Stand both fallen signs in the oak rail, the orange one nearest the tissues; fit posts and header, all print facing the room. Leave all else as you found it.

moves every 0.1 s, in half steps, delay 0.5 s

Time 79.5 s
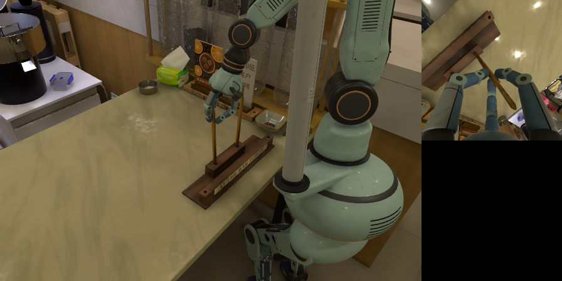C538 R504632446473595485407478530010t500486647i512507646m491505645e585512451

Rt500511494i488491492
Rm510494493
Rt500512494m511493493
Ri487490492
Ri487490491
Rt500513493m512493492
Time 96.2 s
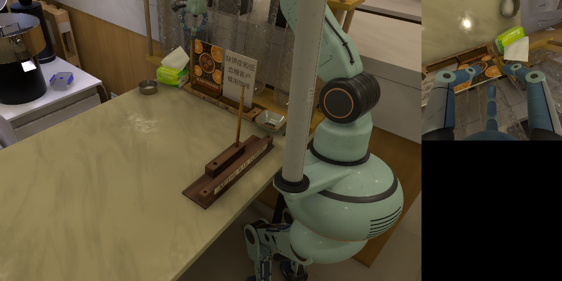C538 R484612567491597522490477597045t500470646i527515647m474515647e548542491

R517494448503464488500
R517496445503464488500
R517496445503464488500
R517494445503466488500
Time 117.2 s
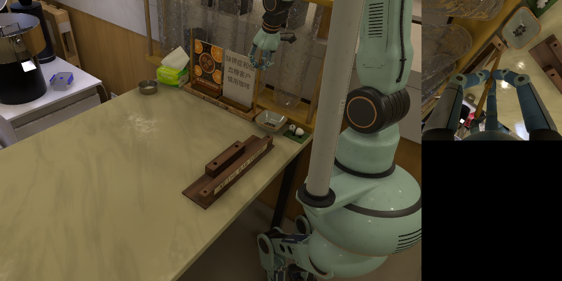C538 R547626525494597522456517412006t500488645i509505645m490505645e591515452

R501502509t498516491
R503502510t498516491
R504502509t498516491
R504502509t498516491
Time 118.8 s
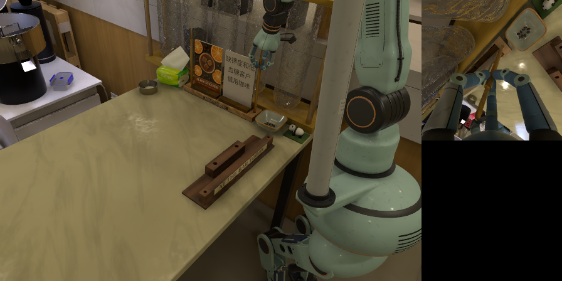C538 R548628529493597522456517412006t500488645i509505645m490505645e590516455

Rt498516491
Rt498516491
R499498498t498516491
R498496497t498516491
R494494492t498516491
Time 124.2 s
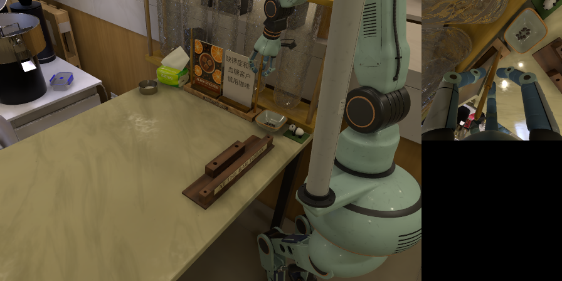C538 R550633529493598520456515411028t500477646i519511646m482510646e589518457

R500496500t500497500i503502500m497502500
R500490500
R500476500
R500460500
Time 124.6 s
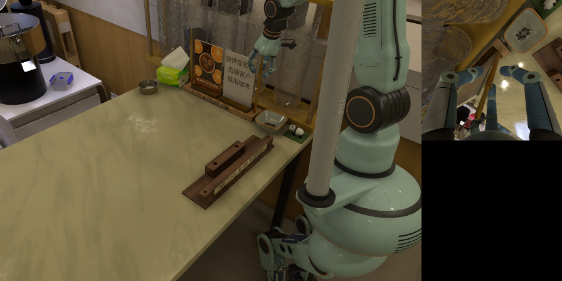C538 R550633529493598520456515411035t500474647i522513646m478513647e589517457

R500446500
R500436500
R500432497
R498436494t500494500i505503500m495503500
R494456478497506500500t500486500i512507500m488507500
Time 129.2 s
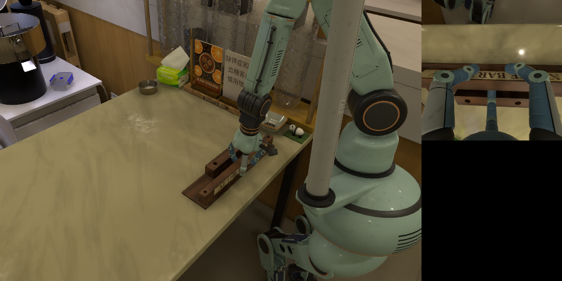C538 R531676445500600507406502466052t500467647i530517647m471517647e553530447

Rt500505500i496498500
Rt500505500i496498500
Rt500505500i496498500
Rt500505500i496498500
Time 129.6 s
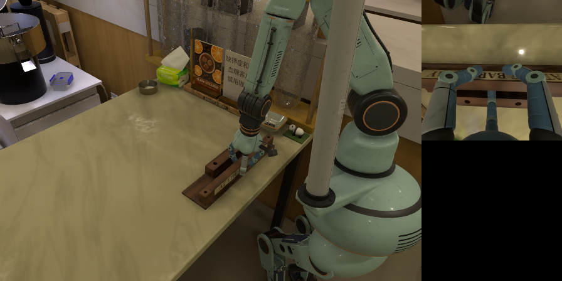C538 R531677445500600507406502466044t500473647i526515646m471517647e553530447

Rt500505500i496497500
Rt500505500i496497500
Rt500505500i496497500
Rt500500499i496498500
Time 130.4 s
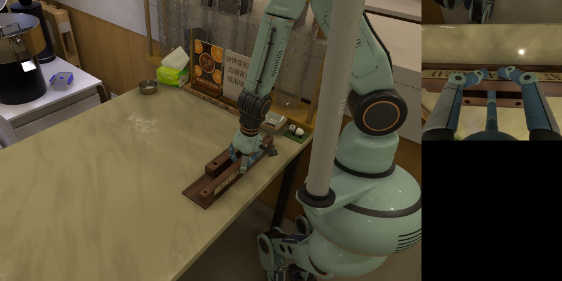C538 R531677445500600507406502466029t500485647i517510647m471517647e553530447

Ri494497499
Ri494497499
Ri494498499
Rt500501500i496499498m504498499
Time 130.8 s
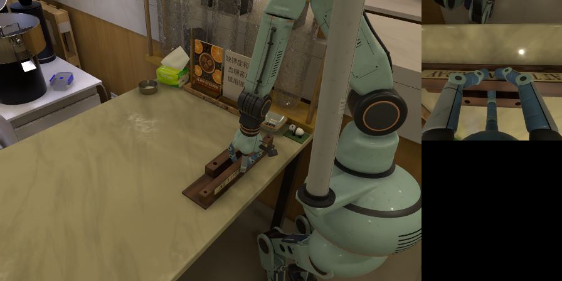C538 R531677445500600507406502466026t500485646i513507647m471517647e553530447

Rt500506498i491496495m510494497
Rt500510495i486494491m516491494
Rt500510495i485493490m517490493
Ri485495491m518490493
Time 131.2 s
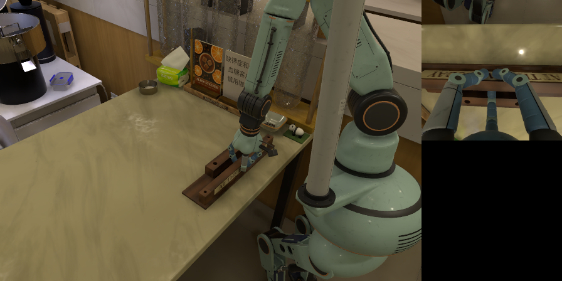C538 R531677445500600507406502466023t500485646i509504647m471517647e553530447

R500496500
R500490500
R500474500500502500500t500508496i486496492
R500456500500504500500
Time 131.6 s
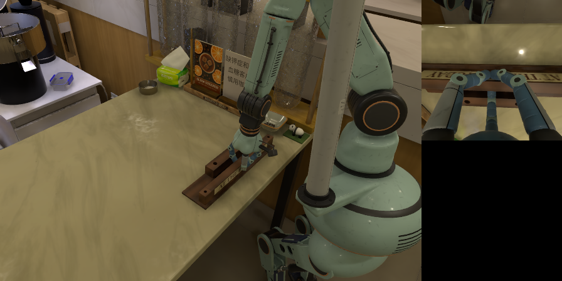C538 R531677445500600507406502466017t500489645i506501646m472516647e553530447

R500438503500508500500i486497492
R497428510500512500500
R489424523500518500500
R481424539500524500500
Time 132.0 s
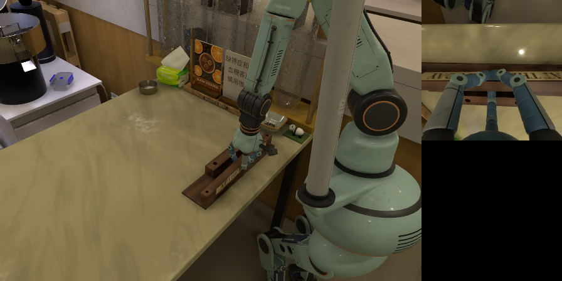C538 R531675445500600507406502466016t500490644i506500645m473516647e554529447

R476424549502530499500
R474426553502532499500i485497492m517489493
R474424556502534499500
R474422559502534499500m516489493
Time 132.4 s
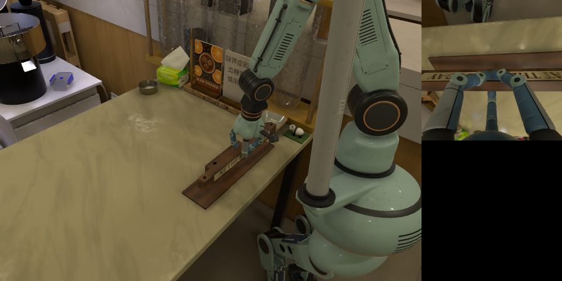C538 R531662446500600507404502473016t500490644i506500645m473516647e566521445

R472422560500534500500i485498492
R470420561500536500500
R473424562502536499500
R475430565502536499500
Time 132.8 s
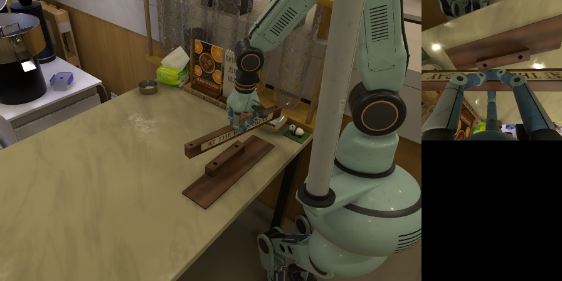C538 R525645457502600507400502496016t500490644i506500645m473516647e579516445

R479440570502536499500
R484452576502536499500
R488462583502536499500
R489466587502536499500
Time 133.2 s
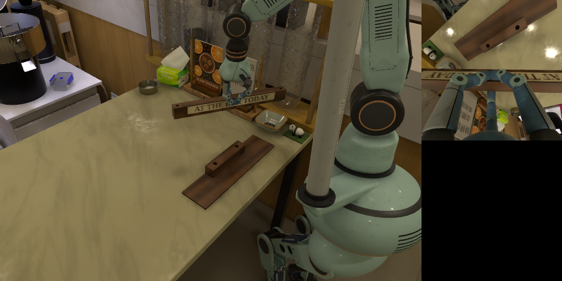C538 R519628470504600506403503522016t500490644i506500645m472515647e584515445

R491468586503536500500m518491493
R491468586503536500500
R491466586502536499500
R489466587502536499500
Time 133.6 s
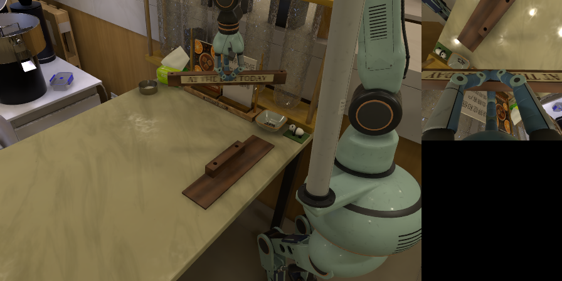C538 R515616486507600505412503548016t500490644i506500645m472515647e583516448

R491468586504536499500m517490493
R492470585504534499500i486499492
R493476582502530499500
R496486580500524500500
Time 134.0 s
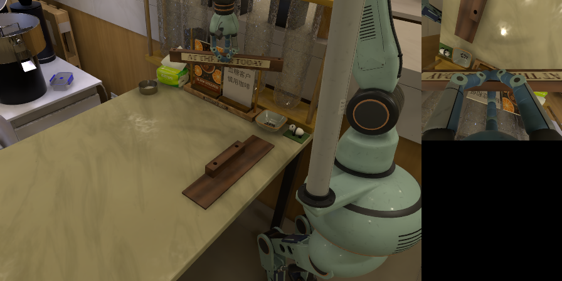C538 R513609505508600503429503570016t500490644i506500645m472516647e577520454

R498494576502518499500i486499493
R500500572503512500500
R502504570503510500500
R503504569502508499500
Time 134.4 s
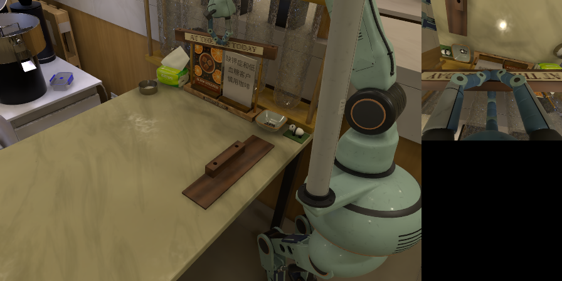C538 R510602523510599502450503587016t500490644i506501645m472516647e570526464

R504508564502506499500
R507510554501506502500
R510510537
R512510523
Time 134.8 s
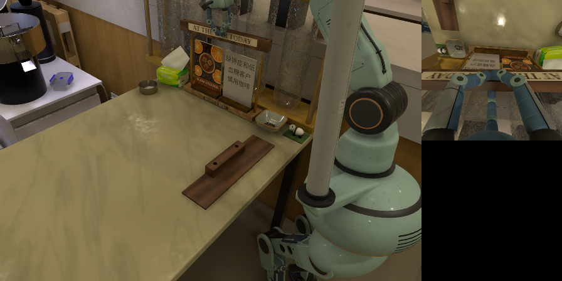C538 R510601540510599501461503592016t500490644i506501645m472516647e564536475

R507506512502500499500
R504502505
R501500502
hold
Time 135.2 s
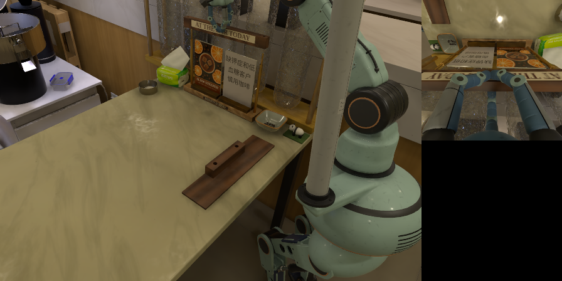C538 R511603553510600500466503594016t500490644i506501645m472516647e560548484

hold
hold
R500500500i485500493m517489493
R502502499
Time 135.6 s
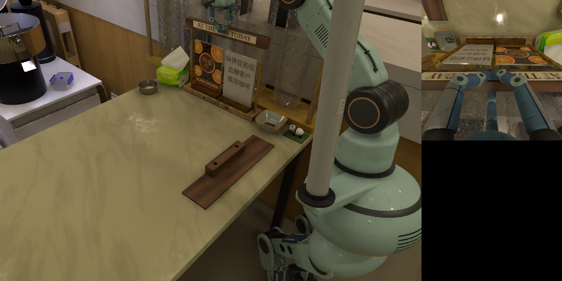C538 R512604555510599501466503594016t500490644i506501645m472516647e560550487

R502504499501502502500
R503504500501502504500
R503504500501502504500
R501504502
R501504502501502502500
R500506500
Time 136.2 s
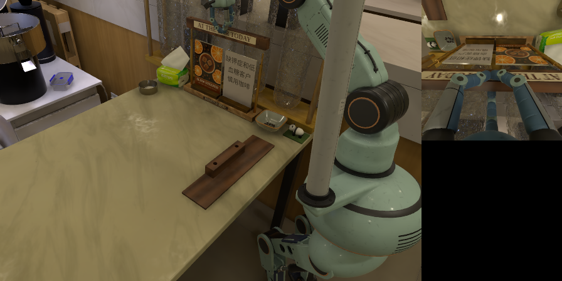C538 R512605555510599501466502594016t500490644i506501646m472516647e560550487

R500506500
R500508500i486494491m517491494
R500510500
R500510500
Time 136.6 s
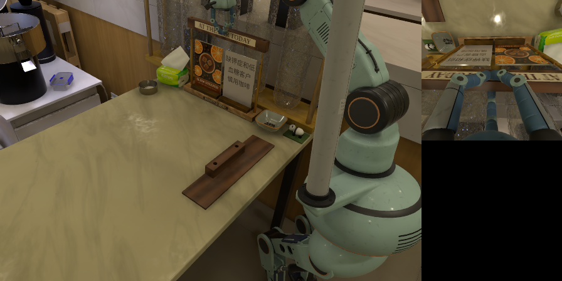C538 R513606555508600501468501595016t500490644i506501646m472516647e561548486

R500498500
Ri486496492
Rm517490493
hold
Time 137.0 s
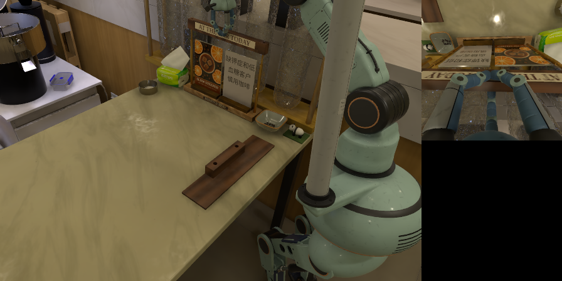C538 R513608556507600502468501595016t500490644i506501645m472516647e562547486

hold
hold
hold
hold
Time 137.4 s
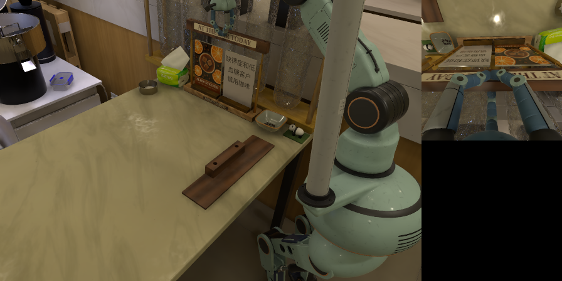C538 R513608556507600502468501595016t500490644i506500645m472516647e562547486

hold
R500496500
R500494500
R499494498503500500500i485497492
R499492498
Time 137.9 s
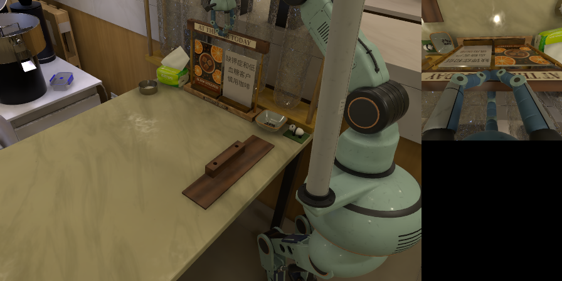C538 R513608556507600502468501595016t500490644i506500645m472516647e562547486

R500494500503500500500
R500502500
R500506500
R502508499
R502510499
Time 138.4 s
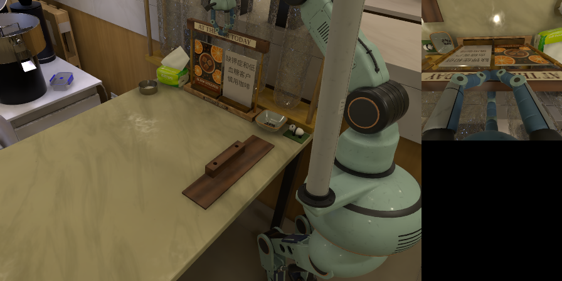C538 R513607556507600502468500595016t500490644i506500645m472516647e562547485

R500510500
R500506500m517489493
R500502500
R500500500
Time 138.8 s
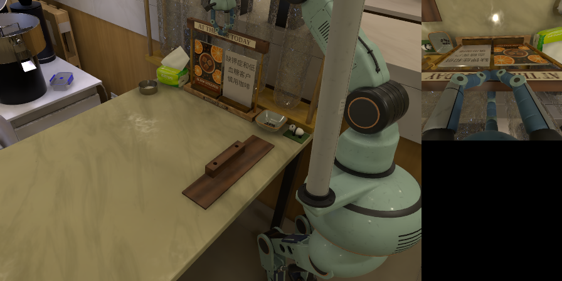C538 R513607556507600504468499595016t500490644i506500645m472516647e562546485

hold
Rm517490493
hold
R500502500
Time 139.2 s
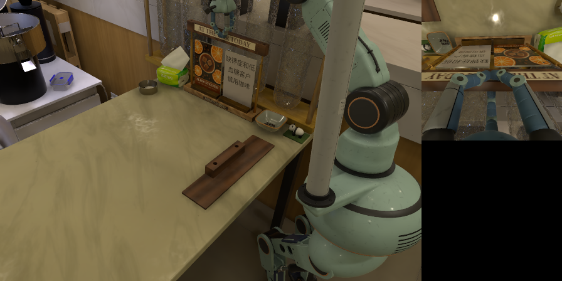C538 R513609556507600504468499595016t500490644i506500645m472515647e562546485

R500506500500498500500i485498492
R500510500
R500510500500498500500
R500510500
R502510499
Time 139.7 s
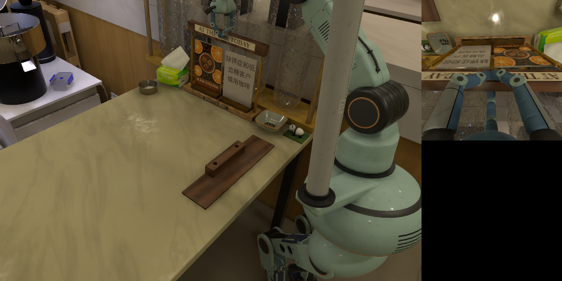C538 R513610556507600504468499595016t500490644i506500645m472515647e562546485

R502510499
R500508500
R500508500
R500510500
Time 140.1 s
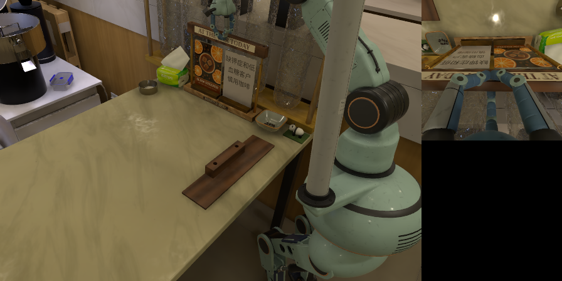C538 R513612556507600503467499594016t500490644i506500645m472515647e562546485

R500510500
R500510500
R500510500
R500510500
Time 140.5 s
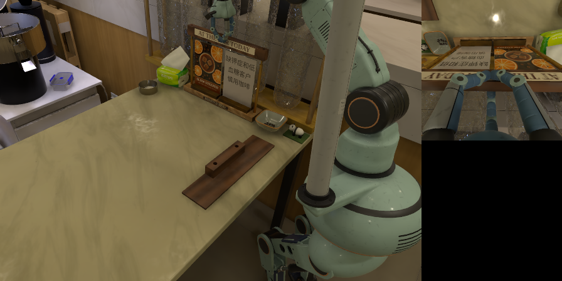C538 R513614556507600503467499594016t500490644i506500645m472515647e562546485

R500510500
R500510500
R500508500
R500504500
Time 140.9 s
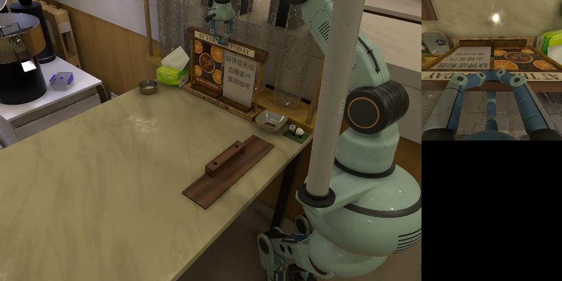C538 R513617556507600503467499594016t500490644i506500645m472515647e562546485

hold
hold
hold
R500504500t500505497i489498494m513492495
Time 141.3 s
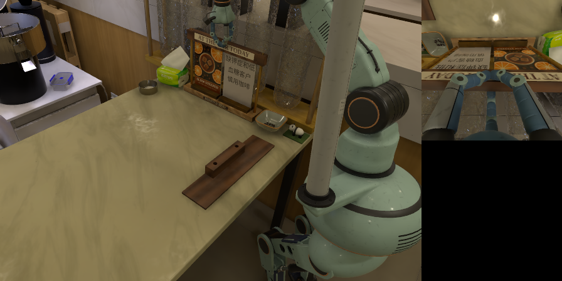C538 R513619556507600503467499594016t500490644i506500645m472515647e562547485

Rt500502499i496500498m505497499
Rt500499500i501501500m499500500
R501504502t500497500i503502500m497501500
Rt500495500i504503500m496502500
R500502500t500480501i524516500m487509499
Rt500479502i527518500m487509500
Rt500483502i520513501m494505500
Rt500492501i508506501m502499500
Ri501501501m507496500
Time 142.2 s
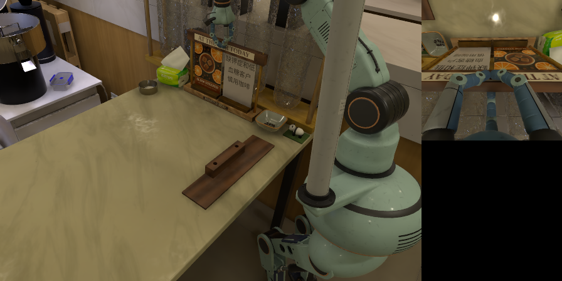C538 R513620556507600504467499594020t500488645i507501645m469516647e562547485

Rm508495500
Ri499500500m508496500
Rm505497500
hold
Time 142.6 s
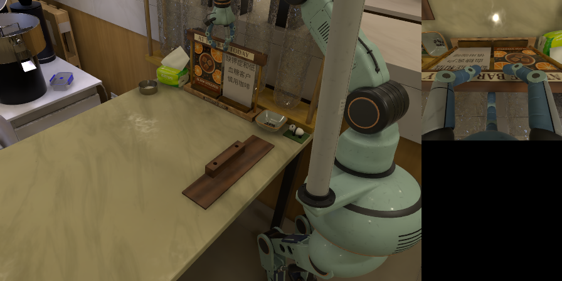C538 R513620556507600504467499594061t500468646i530517646m458524647e562547485

R501500502
hold
hold
R501500502
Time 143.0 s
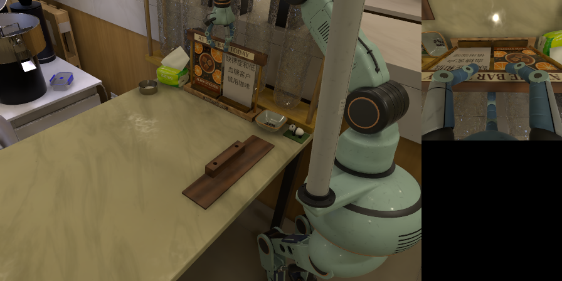C538 R513620556507600504467499594058t500464647i532518647m466519647e562547485

hold
hold
hold
R501500502
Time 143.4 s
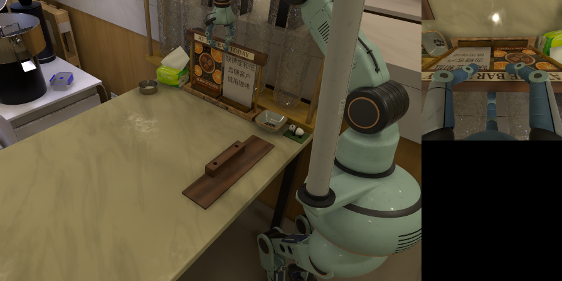C538 R513620556507600503467499594056t500464647i531518647m469518647e562547485

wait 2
R500498500
R500488500
R502476499
R500462497
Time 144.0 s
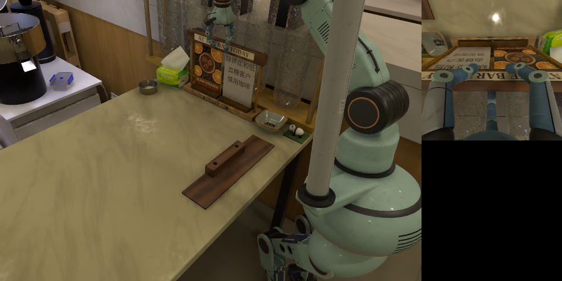C538 R513620556507600504467499594056t500464647i531518647m469518647e562547486

R497454492501500502500t500494500i505503500m496503500
R487460475505500504500t500488500i510506500m490506500
R475468456506502505500
R470476438510504507500
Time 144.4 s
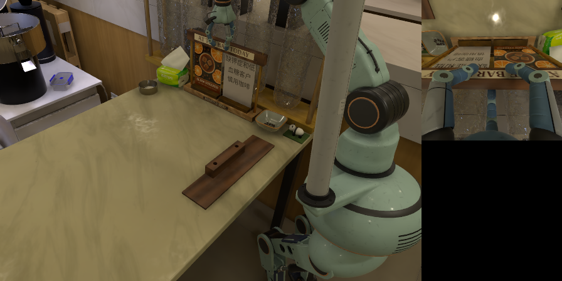C538 R513618556507600504467499594056t500464647i531518647m469518647e562547486

R467484430511504509500t500496500i504502500m496502500
R466488423514504512500t500486500i513507500m487507500
R471490420515504514500t500475500i522513500m478513500
R475492414518506514500t500470500i525514500m475515500
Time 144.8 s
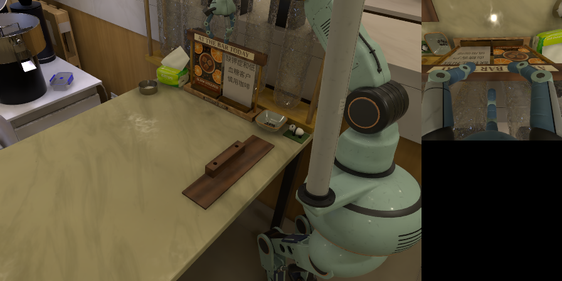C538 R511610553505600506467496594071t500456647i537522647m463522647e563543483

R475494412519506516500t500478499i519511499m481511499
R476496416519504516500t500490499
R479496426516504515500t500497499
R485498449510504510500
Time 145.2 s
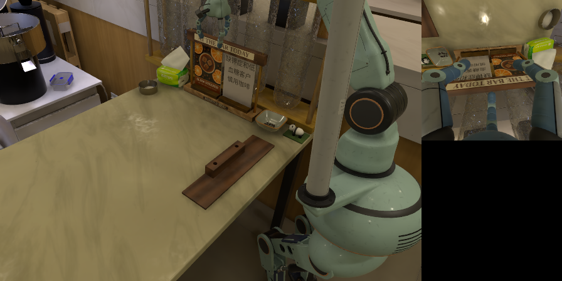C538 R504606537498599516471484594094t500445647i547527647m453527647e567531470

R494500475504502505500
R497502492501500502500
R499500498
hold
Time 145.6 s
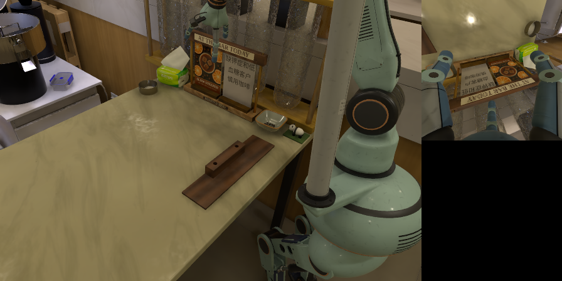C538 R499605519487594530477467592142t500418647i570541647m430541647e576521456

hold
hold
hold
hold
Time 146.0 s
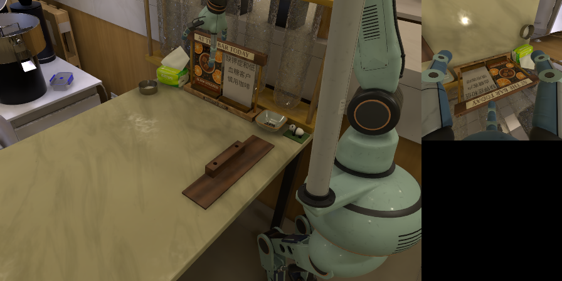C538 R497605514484593534480463591142t500418646i571541646m429541647e579518452

hold
hold
hold
hold
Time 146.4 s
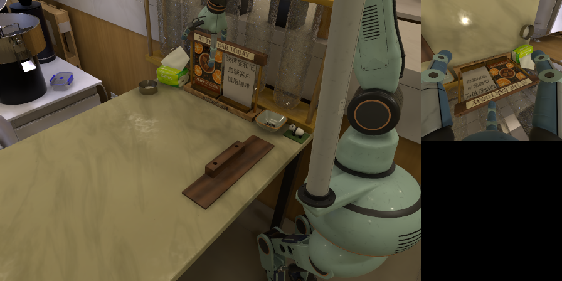C538 R497605514484593534480463591142t500418646i571541646m429541647e579518452

hold
hold
hold
hold
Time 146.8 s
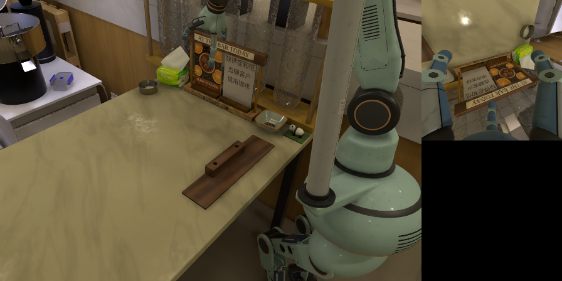C538 R497605514484593534480463591142t500418646i571541646m429541647e579518452

done
